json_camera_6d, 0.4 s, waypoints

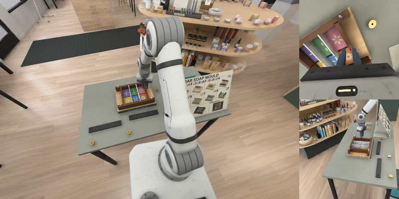R -34 -97 876, 0 60 80, 99 11 -8, 18. Base. Camera 1563, 0 -60 -80
{"arm": {"position": [-0.034, -0.097, 0.876], "rotation": [0.136, -0.795, 0.591, 0.991, 0.110, -0.081], "gripper": 0.018}, "base": [0.000, 0.000, 0.000]}

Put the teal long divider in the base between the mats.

{"arm": {"position": [0.097, -0.149, 0.914], "rotation": [0.582, -0.655, 0.482, 0.813, 0.465, -0.351], "gripper": 0.018}, "base": [0.000, 0.000, 0.000]}
